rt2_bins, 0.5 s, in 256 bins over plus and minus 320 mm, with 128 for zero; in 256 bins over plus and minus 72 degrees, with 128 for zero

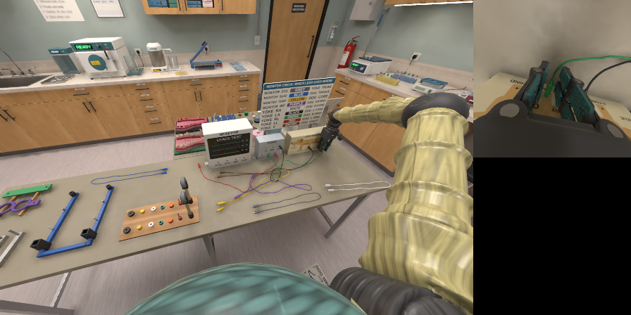R 766 -805 859, 3 0 -100, 2 100 0, 23. Base. Head -16 42. Camera 131 -32 1515, 71 -20 -67, -28 -96 -1

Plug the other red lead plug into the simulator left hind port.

0 113 140 152 128 128 128 204 128 128 128 128 128
